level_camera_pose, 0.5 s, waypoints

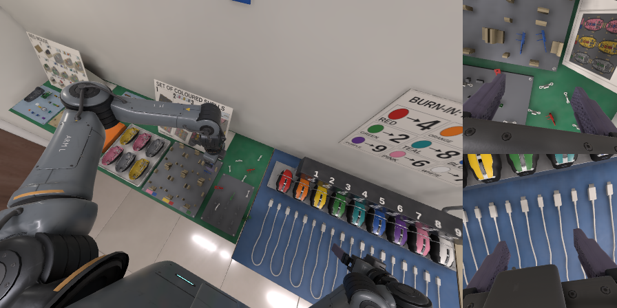R 423 647 -106, 14 94 31, 91 0 -42, 94. L -69 663 266, 0 100 0, 43 0 90, 94. Base. Head 25 66. Camera 795, 0 91 41, 100 0 0
R606662223514594531591500458094 L483666317500600500543500590094 B500500500 E500500

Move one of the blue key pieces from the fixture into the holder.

L474680310500600500543500590054 E499500
